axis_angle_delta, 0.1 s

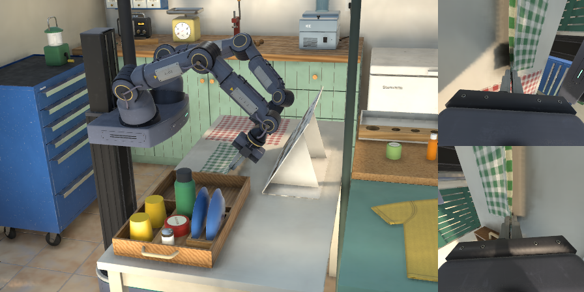R 464 -247 43, -61 0 -79, 79 0 -61, 3. L 462 28 43, -61 0 -79, -79 0 61, 3. Base. Camera 929 -1923 844, -27 88 -38, 96 28 -4

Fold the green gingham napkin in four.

right position: 2.4 -0.1 -1.7; rotation: 0.25 0.97 0.00 1.8; gripper: 0.5
left position: 2.6 -0.1 -1.6; rotation: -0.05 1.00 0.04 1.8; gripper: 0.5
base: 0.0 0.0 0.0
